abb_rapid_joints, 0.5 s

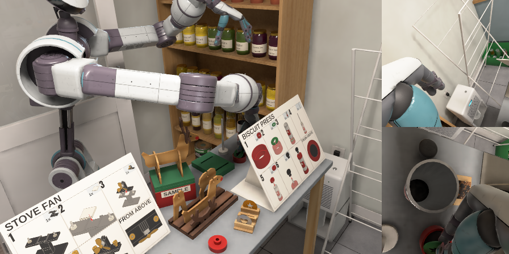R joints 96 28 -109 82 -97 77 -137, 676 -121 51, -58 -29 -76, 78 8 -62, 0, tips 22 46 153, 25 65 155, 9 56 79. L joints 89 35 -51 108 55 -105 54, 700 113 469, 0 0 -100, -100 0 0, 119, tips 22 14 152, 30 -130 154, 6 -130 154. Torso joints 553. Base. Camera 333 -1319 840, 9 88 -47, 99 -15 -8
T_ROB_R: MoveAbsJ [96.0,27.5,-109.1,81.7,-97.3,76.9,-137.0], vmax, fine, tool0;
T_ROB_R: g_MoveTo 0.0;
T_ROB_R: Set_thumb [21.6,46.5,152.8];
T_ROB_R: Set_index [25.4,64.5,155.1];
T_ROB_R: Set_middle [8.5,55.7,79.2];
T_ROB_L: MoveAbsJ [89.2,35.5,-51.3,107.8,54.9,-105.1,54.2], vmax, fine, tool0;
T_ROB_L: g_MoveTo 119.0;
T_ROB_L: Set_thumb [21.5,13.6,151.9];
T_ROB_L: Set_index [29.9,-129.6,153.6];
T_ROB_L: Set_middle [5.8,-130.1,154.5];
Set_torso [553.1];
Set_base [0.0,0.0,0.0];

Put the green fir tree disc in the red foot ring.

T_ROB_R: MoveAbsJ [95.4,27.4,-109.2,81.3,-97.6,76.4,-137.1], vmax, fine, tool0;
T_ROB_R: Set_thumb [22.5,50.0,151.7];
T_ROB_R: Set_index [25.3,61.8,154.4];
T_ROB_R: Set_middle [8.5,54.5,83.9];
Set_base [0.0,0.1,0.0];
